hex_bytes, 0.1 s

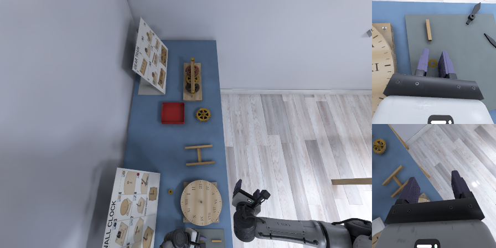R 266 750 -11, 38 64 66, 87 0 -50, 71. L 81 955 -259, 76 62 -20, -26 0 -97, 25. Base. Head 0 69. Camera 984, 0 93 36, 100 0 0

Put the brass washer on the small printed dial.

8008008008008008003F4800800800800800800D77800800800800800
